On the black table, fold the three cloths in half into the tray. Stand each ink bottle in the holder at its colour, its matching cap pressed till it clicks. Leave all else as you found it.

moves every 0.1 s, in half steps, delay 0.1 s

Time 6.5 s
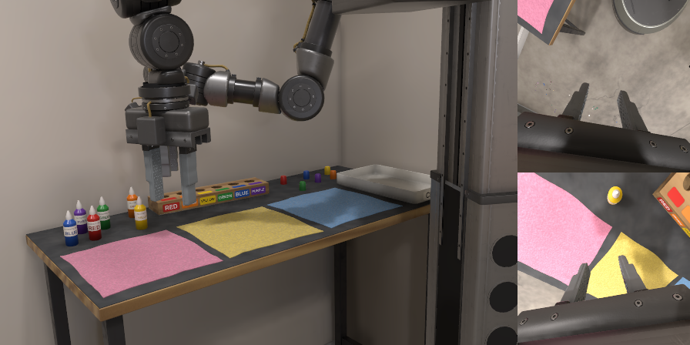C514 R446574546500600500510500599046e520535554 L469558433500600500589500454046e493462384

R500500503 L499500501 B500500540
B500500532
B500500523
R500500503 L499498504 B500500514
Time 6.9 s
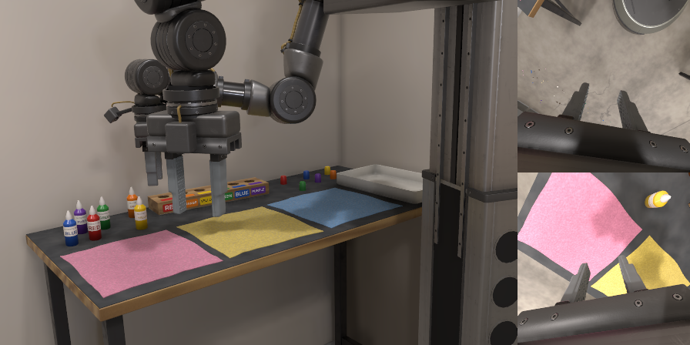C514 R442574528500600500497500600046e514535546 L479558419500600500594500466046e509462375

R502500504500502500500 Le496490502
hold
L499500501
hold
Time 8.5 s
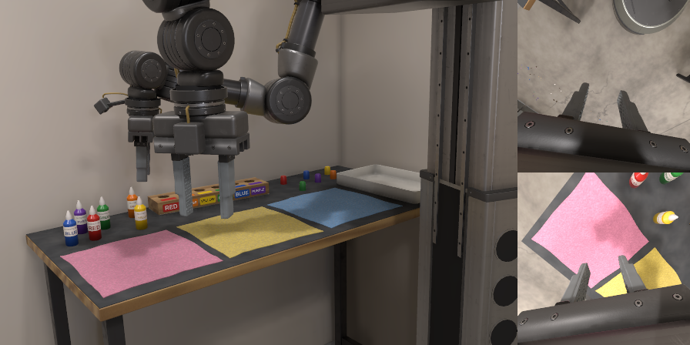C514 R437568522489599501488497599046e512535546 L481557418500600500595500469046e512461373

R462440449504470531500
R466434439504466534500
R474428430504462537500e468492523
R485424421506458538500e467490527
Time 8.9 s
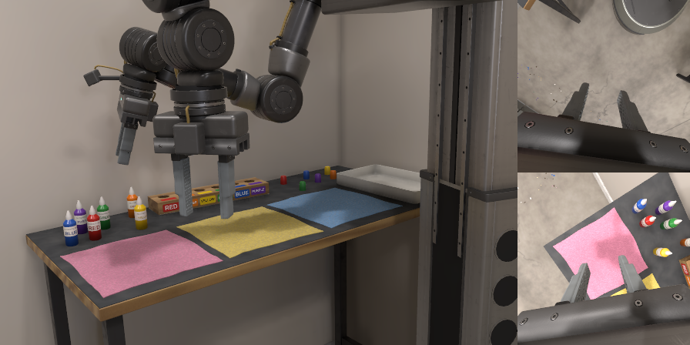C514 R429555511467594500467488594046e507534548 L481558418500600500595500469046e512461373

R500426414506452541500e466488526
R517428404505448539500e466488523
R535434397503444538500e463486523
R553440391502442537500
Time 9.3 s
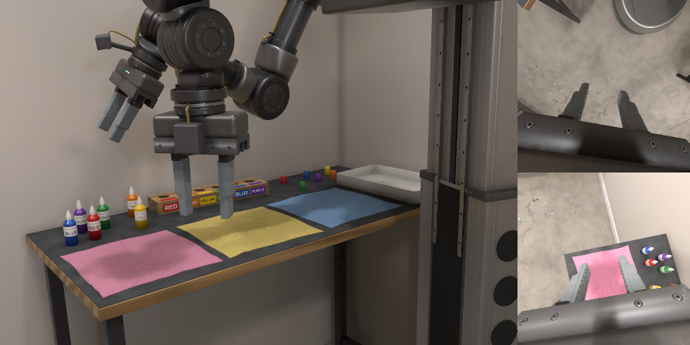C514 R431540492444582488443472577046e499531553 L481558418500600500595500469046e512461373

R573450385497442533500
R592460381490442526500
R612468375484442518500
R628478378479444508500
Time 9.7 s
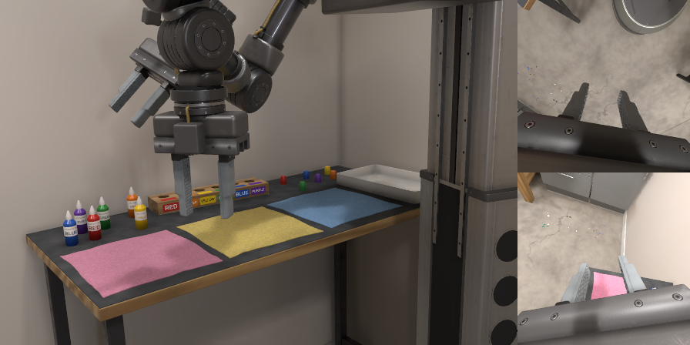C514 R447530468437567461424458551046e490527556 L481557418500600500595500469046e512461373

R642492386477446498500e435448479
R650506404478448485500e428436469
R654522429486450474500e430430461
R648540459497456465500e439428457
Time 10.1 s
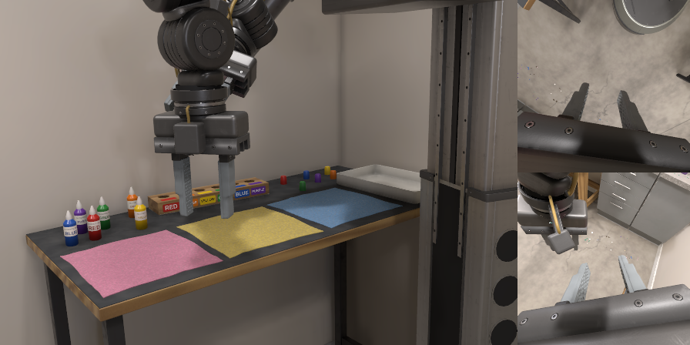C514 R476529446459561432409467525046e477516552 L481558418500600500595500469046e512461373

R630552491508464461500e437418456
R607560519521472459500e439410455
R578562545531480460500e446406456
R549562562540490466500e453406457
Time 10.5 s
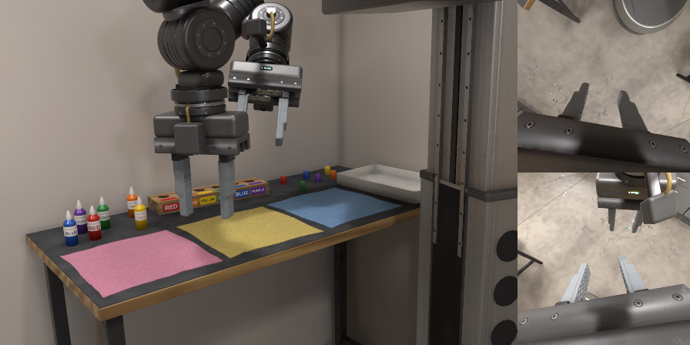C514 R501540446493572431400491501046e465501544 L481557418500600500595500469046e512461374

R525560577544498473500e461408459
R502552586549506479500e469414463
R484544594549514485500e476418467
R472536593548518492500e480420468
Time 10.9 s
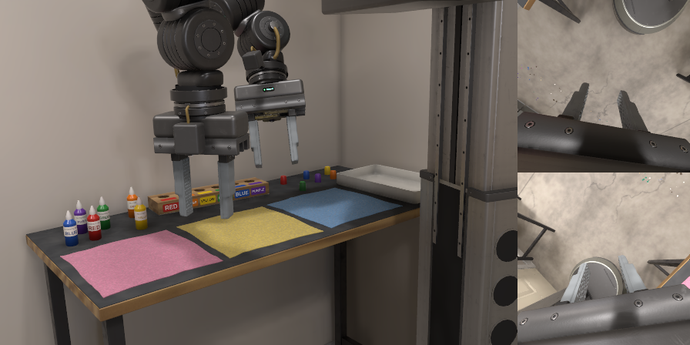C514 R505552463507590457400509502046e456483537 L481557418500600500595500469046e512461374

R461526589544522497500e485426472
R457516583541522500500e489434476
R458508573536522503500e493446480
R460502561529520504500e495452485
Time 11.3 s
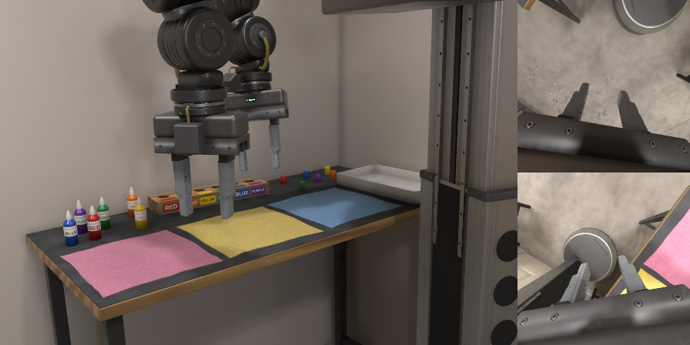C514 R497558481505599484402508519046e453468532 L481557418500600500595500469046e512461373

R468500550523516505500e499466486
R476498535517512505500e500476489
R485498522510508504500e501482490
R493500510e501488493
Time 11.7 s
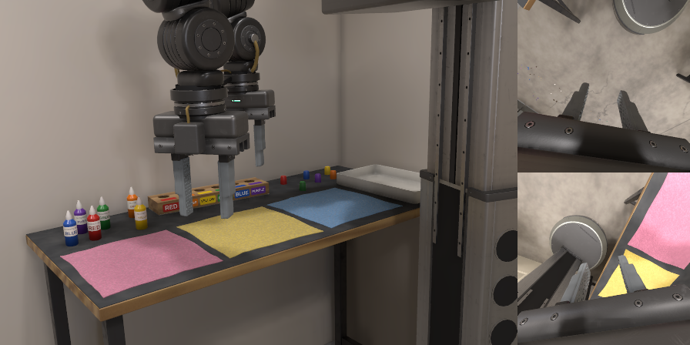C514 R491558491500600499405501530046e452461530 L481558418500600500595500469046e512461373

Re501500499
R500498500
hold
hold
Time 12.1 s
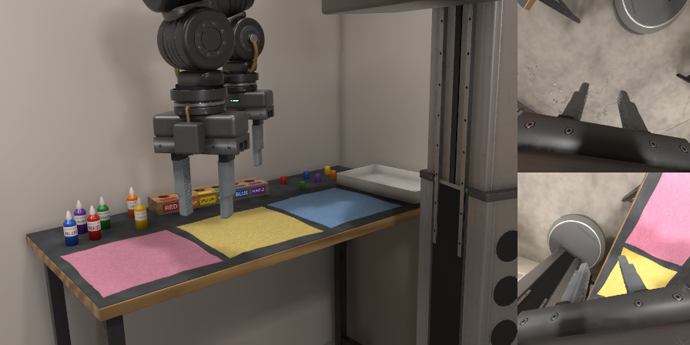C514 R491558491500600500405500531046e452460529 L481557418500600500595500469046e512461373

B502500500
B510500500
B523500500
R494502497501500499500 B536500500
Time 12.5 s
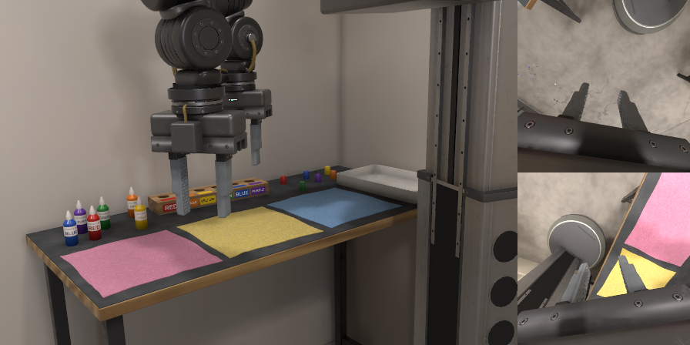C514 R489557491500600499405500531046e451460529 L479557417499600500595501469046e510461373

B547500500
B554500500
B557500499
B554500499
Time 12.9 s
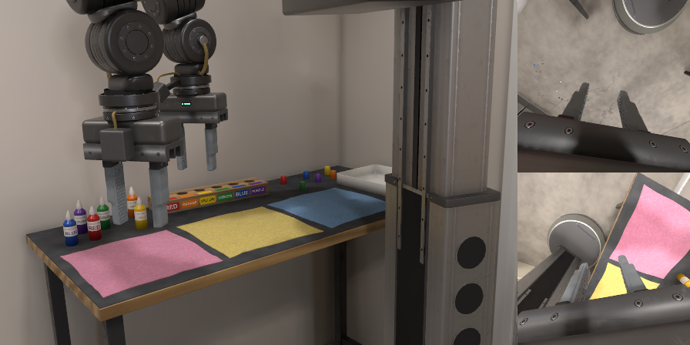C514 R467558484500600500405500531046e432460523 L458558410500600500595500469046e492461367

B549500500
B541500500
B529500500
B515500500
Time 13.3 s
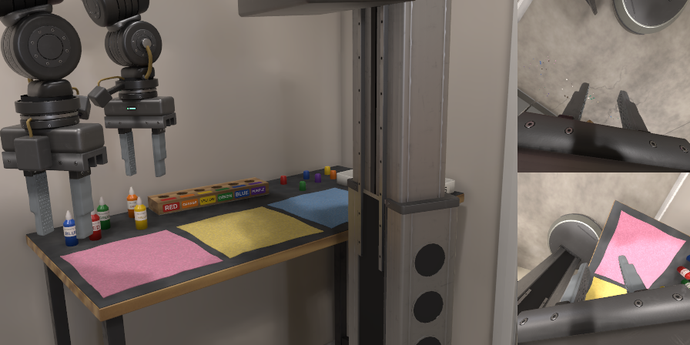C514 R448558478501600500405501531046e411460516 L438558404500600500595500468046e471461361

B504500496
B499500487
B499500474
R499500504 L499498504 B500500460
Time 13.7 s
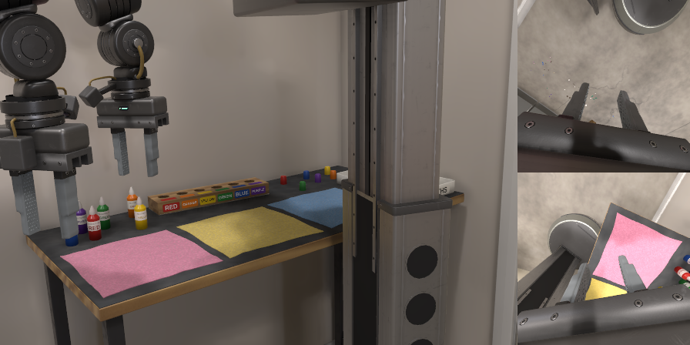C514 R446557479500600500406500534046e408460517 L435557406500600500594500466046e465461360

R492504503500502500500 L492502503 B500500449
B500500440
R500500503 B500500433
L504498504 B500500428
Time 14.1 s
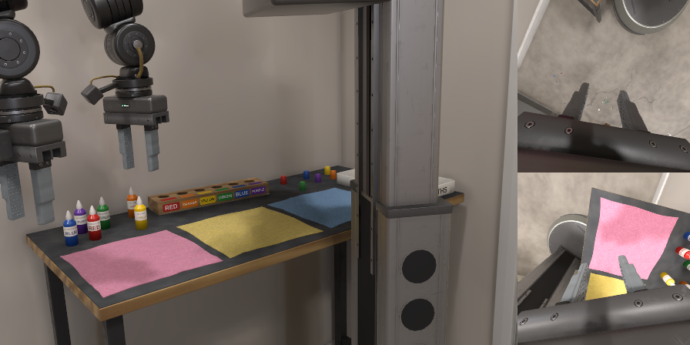C514 R444558494500600500413500549046e413460535 L421558423500600500587500451046e447461372

B500500426
B500500425
B500500427
L499500499 B500500432
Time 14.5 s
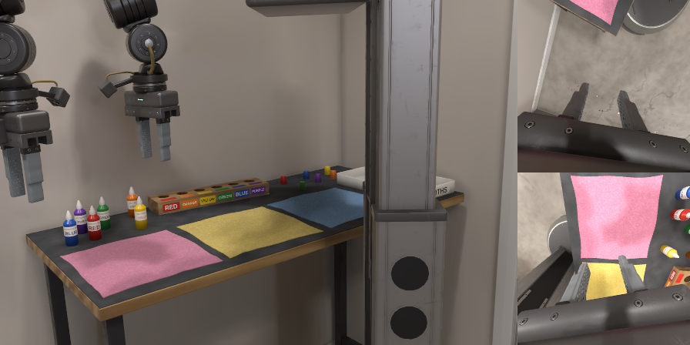C514 R448558514500600500426500568046e426460560 L409558450500600500574500433046e422461394

B500500440
B500500448
B500500459
L500500497 B500500471
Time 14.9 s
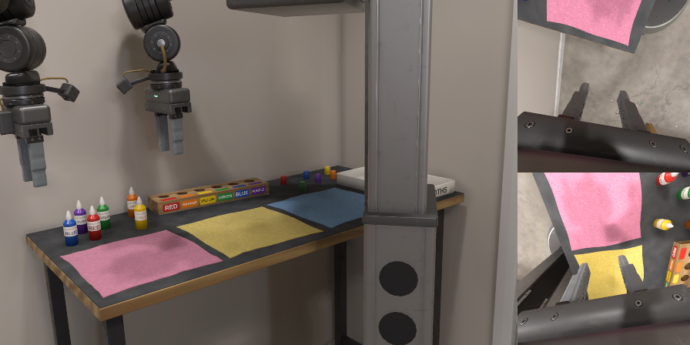C514 R453558528500600500439500579046e441460579 L404557473500600500561500421046e406461417

B500500484
R498500496 L500500494
hold
hold
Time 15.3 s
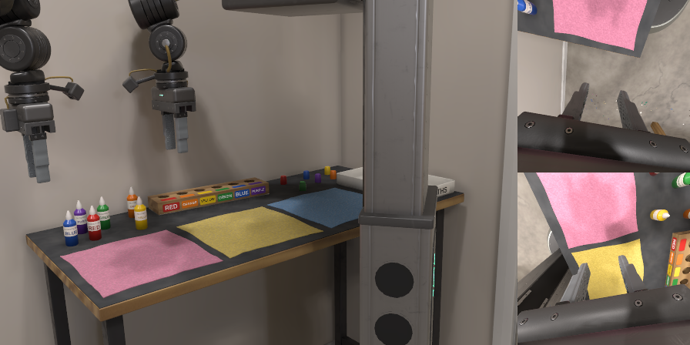C514 R454558531500600500443500582046e446460584 L403557478500600500558500418046e401461424

L500500500
hold
hold
R500500500500498500500
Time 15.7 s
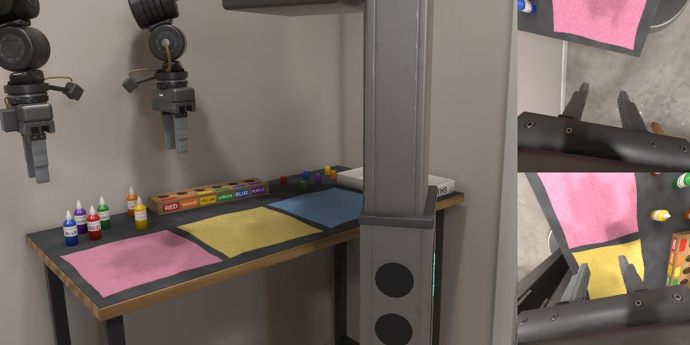C514 R454558531500600500443500582046e446460584 L403557477500600500558500418046e402461424

hold
hold
hold
hold
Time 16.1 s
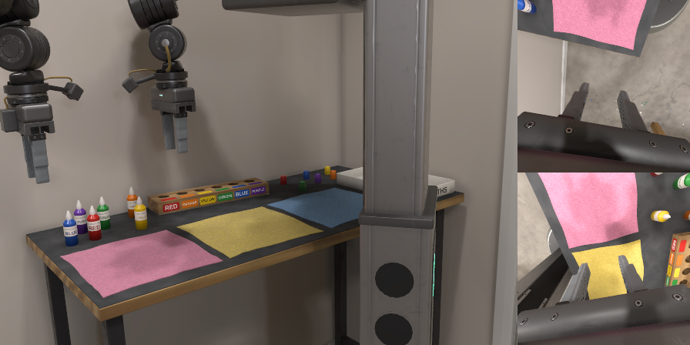C514 R454558531500600500442500581046e446460584 L403558477500600500558500418046e402461424

R500508500e500508500 L500508500e500508500
R500522500e500522500 L500522500e500522500
R500538500e500538500 L500538500e500538500
R500550500e500548500 L500548500e500548500
R500556500e501556501 L500556500e501554501
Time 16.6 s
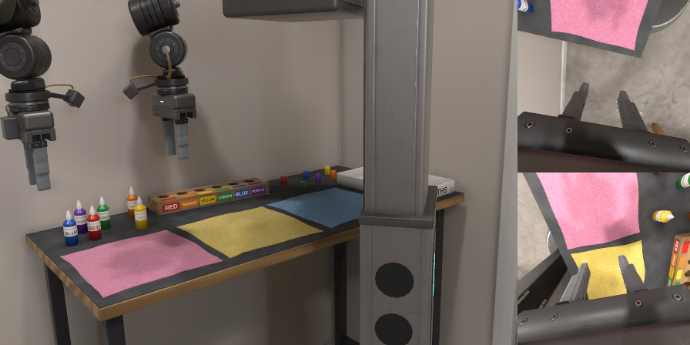C514 R454562531500600500442500581046e446464584 L403562477500600500558500418046e402465424

R500552500e501552501 L500552500e501550501
R500542500e500542500 L500544500e500542500
R501540501e500540500 L500540500e500540500
R503540500e500540500 L501540499e500540500
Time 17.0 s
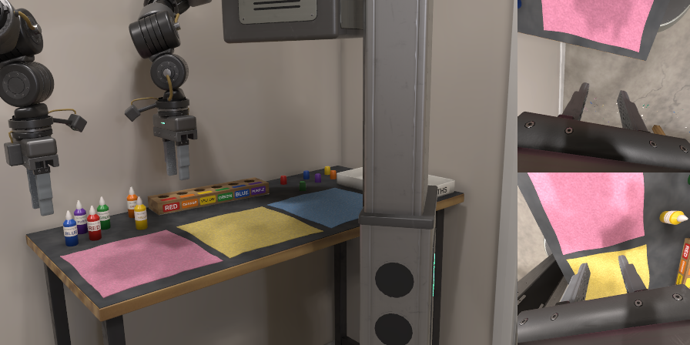C514 R454573531500600500442500581046e446475584 L403573477500600500558500418046e402475424

R500538500e500540500 L500538500e500538500
R500536500e500536500 L500536500e500538500
R500528500e499530501 L500528500e499532499
Le499518499
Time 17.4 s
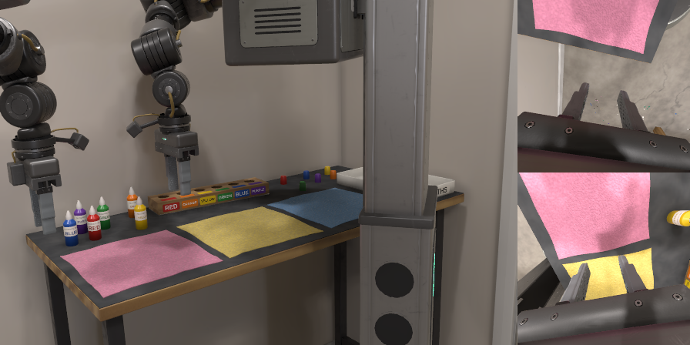C514 R454581531500600500442500581046e446483584 L403581477500600500558500418046e402483424

hold
hold
hold
hold
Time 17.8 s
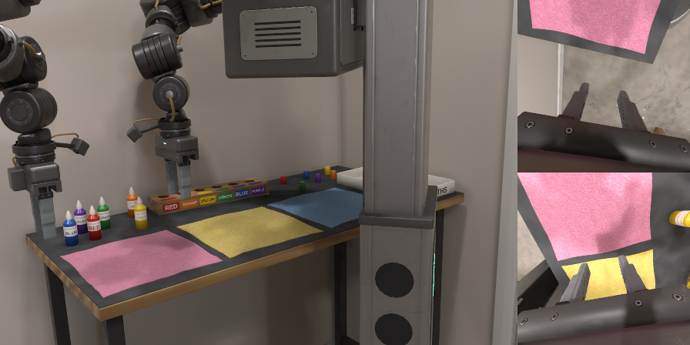C514 R454582531500600500442500581046e446485584 L403582477500600500558500418046e402486423

hold
R498508496 L509504517
R497516494 L518506530
R497524492500498500500 L526510543500498500500
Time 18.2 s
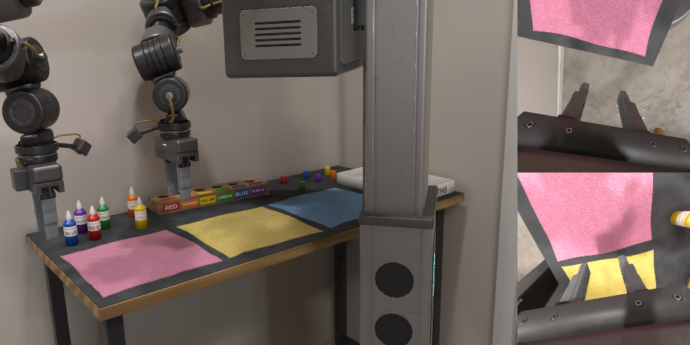C514 R454583530500600500442500581046e446485584 L404583479500600500558500418046e402486425

R494528489 L531516550
R492532488500498500500 L532522554500498500500
R494534489 L531526552
R495536490500498500500 L529530548
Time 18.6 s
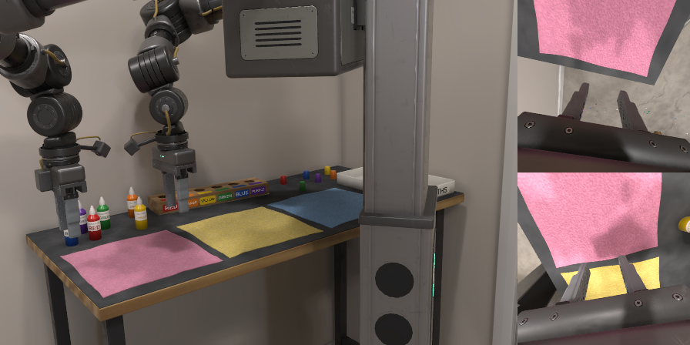C514 R453589528500600500441500581046e446490581 L410586489500600500559500419046e402490434

R495538490 L526534546500498500500
R497540492 L520538537
R497540494 L517542529
R499538499e505522491 L512542519
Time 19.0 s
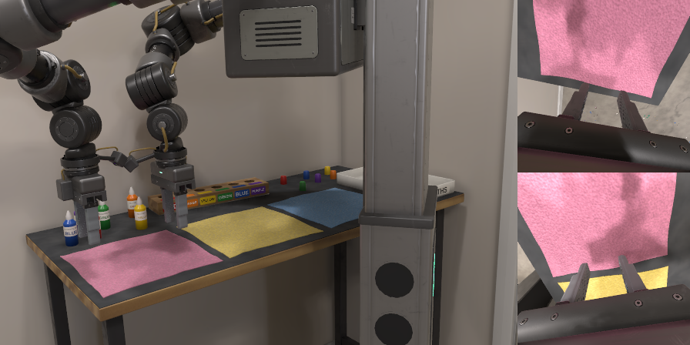C514 R452598526500600500440500580046e447496579 L415594498500600500560500420046e404496445

R501536499 L506542511
R500534500 L503542503
R500530500 L501542501
R500526500 L500538500e507518504
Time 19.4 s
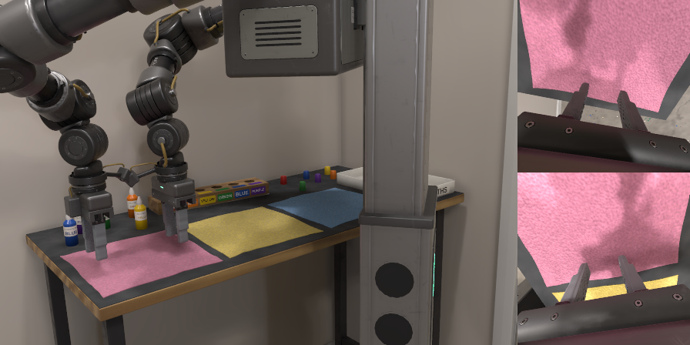C514 R452605526500600500440500580046e448501577 L417603500500600500560500420046e406503448

R500520500 L500532500
L501518499
R500504500
R500500500 L500500500
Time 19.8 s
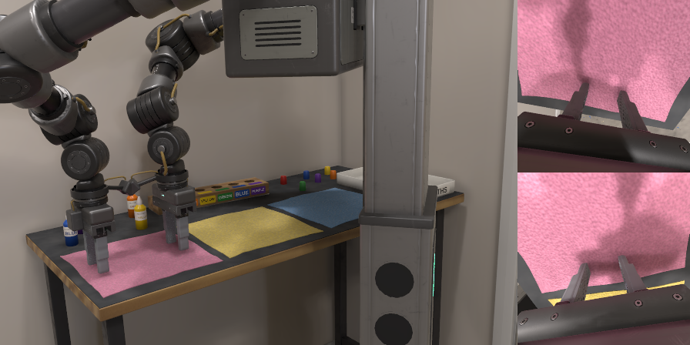C514 R452609526500600500440500580046e449505577 L417608500500600500560500420046e408506449

hold
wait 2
R500504500 L500502500
R500506500 L500504500
R500506500 L500506500
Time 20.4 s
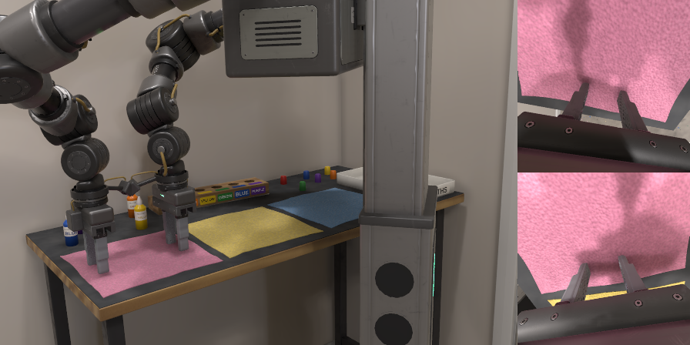C514 R452609526500600500440500580046e450505577 L417609500500600500560500420046e408506449

R500504500 L500506500
R501504501 L500506500
R501504501 L500504500
R500506500 L500506500
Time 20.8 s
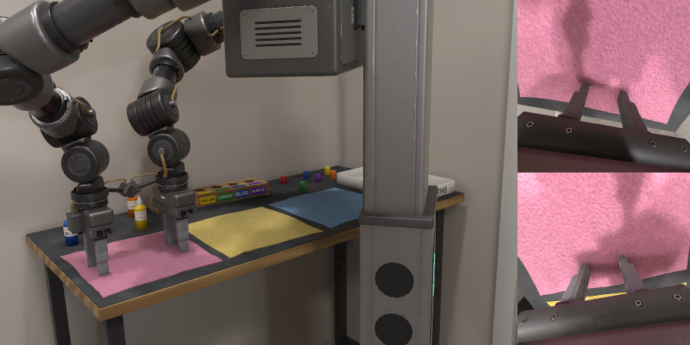C514 R452610526500600500440500580046e450505577 L416610500500600500560500420046e408507450

hold
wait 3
R501506501500500500495 L500506500501500499495
R501504501
L500504500
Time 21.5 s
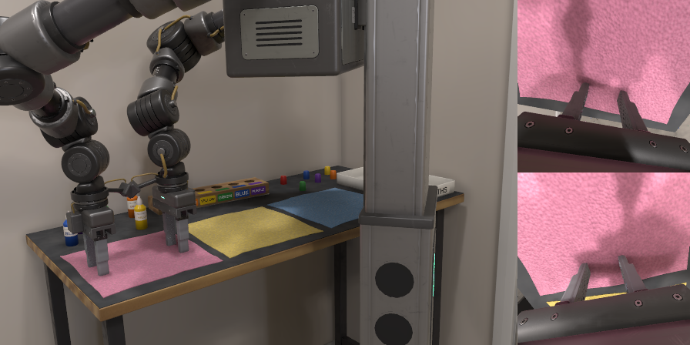C514 R452610526500600500440500580046e450506577 L416610500500600500560500420045e408507449

hold
R500506500500500500494 L500506500500498500494
hold
R500504500
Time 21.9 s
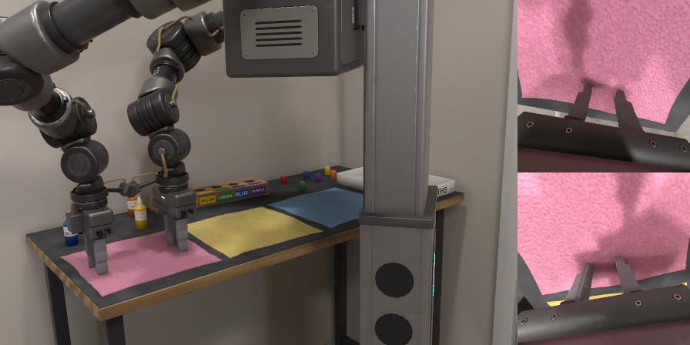C514 R452610526500600500440500580036e450506577 L416610500500600500560500420036e408507449

L500504500500500500500
R499504501500500500495 L500504500500500500495
L500506500
hold
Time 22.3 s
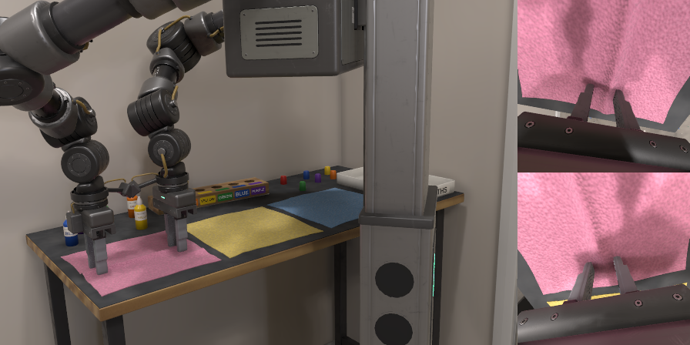C514 R452610526500600500440500580032e450506577 L416610500500600500560500420032e408507449

hold
R501506501500500500495 L500506500500500500495
hold
hold
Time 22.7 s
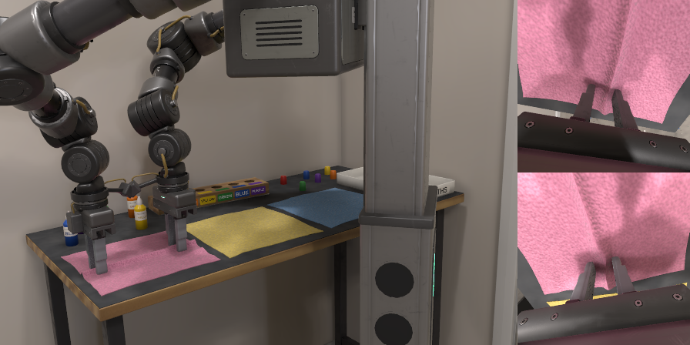C514 R452610526499600500440500580027e450506577 L416610500500600500560500420028e408507449

L500504500
R499504501501500499495 L500504500500500500494
L500506500
hold
hold
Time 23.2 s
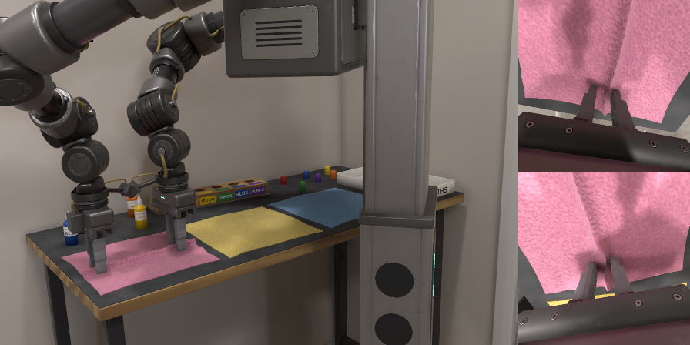C514 R452610526500600500440500580023e450506577 L417610500500600500560500420023e408507449

R500506500500500500495 L500506500500500500495
hold
hold
hold
R500504503500500500494 L500504500500498500494
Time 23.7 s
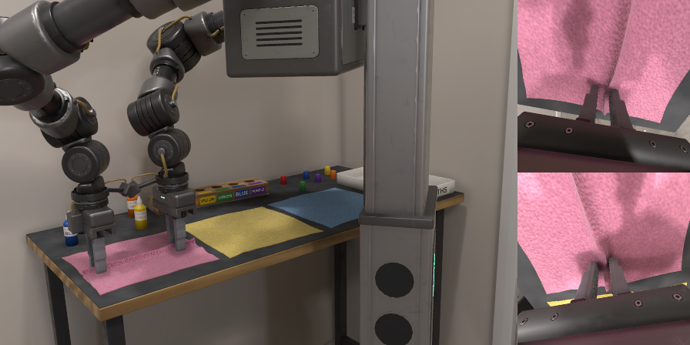C514 R452610526500600500440500580018e450506577 L417610500500600500559500420018e408507449

hold
R500506503 L500506500
hold
R500504503500500500496 L500506500500500500496
hold
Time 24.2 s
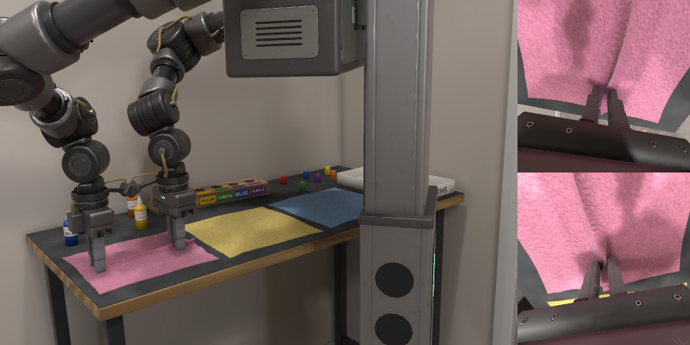C514 R452610526500600500440500580013e450506577 L417610500499600500560500420013e408507449

R499506501
hold
R499506501500500500497 L500506500500500500497
hold
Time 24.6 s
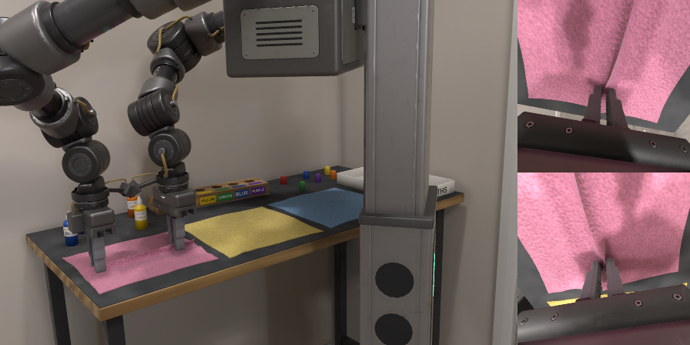C514 R452610526500600500440500580006e450506577 L417610500500600500560500420005e408507449

hold
R500504503 L497504503500500500503
R500506503501500499495 L497506503500500500495
hold
hold
